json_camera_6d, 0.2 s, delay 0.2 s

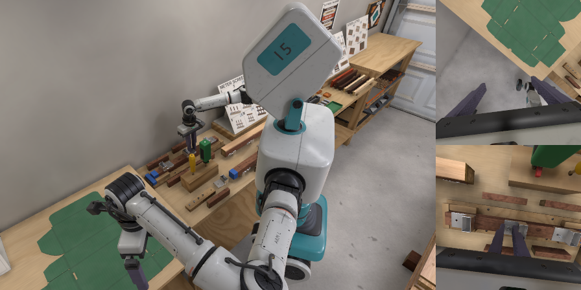R -142 18 1457, 0 77 64, -73 44 -53, 21. L -179 290 687, 0 77 64, -2 -64 77, 128. Base. Camera 1020, -1 -77 -64
{"right": {"position": [-0.142, 0.018, 1.457], "rotation": [0.688, 0.460, -0.562, -0.726, 0.438, -0.530], "gripper": 0.021}, "left": {"position": [-0.179, 0.290, 0.687], "rotation": [-1.000, 0.013, -0.010, -0.016, -0.642, 0.767], "gripper": 0.128}, "base": [0.000, 0.000, 0.000]}

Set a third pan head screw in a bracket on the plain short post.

{"right": {"position": [-0.142, 0.013, 1.452], "rotation": [0.688, 0.460, -0.561, -0.726, 0.437, -0.532], "gripper": 0.021}, "left": {"position": [-0.179, 0.290, 0.687], "rotation": [-1.000, 0.013, -0.010, -0.016, -0.641, 0.767], "gripper": 0.128}, "base": [0.000, 0.000, 0.000]}
